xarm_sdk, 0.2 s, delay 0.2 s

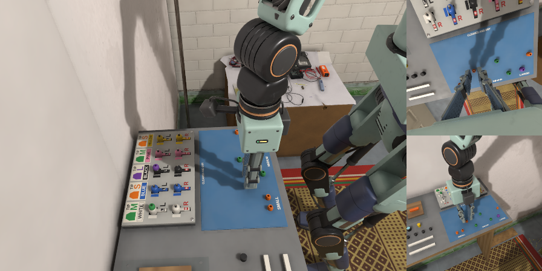R 384 255 37, 0 0 -100, 15 -99 0, 19. Base. Camera 416 611 514, 11 -69 -72, -99 -13 -4
arm.set_servo_cartesian([383.6, 254.7, 37.2, 179.8, 0.0, 8.9])
arm.set_gripper_position(114)
base.move(0.0, 0.0, 0.0)

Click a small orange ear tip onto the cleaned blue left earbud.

arm.set_servo_cartesian([382.3, 256.0, 23.3, 179.8, 0.0, 8.9])
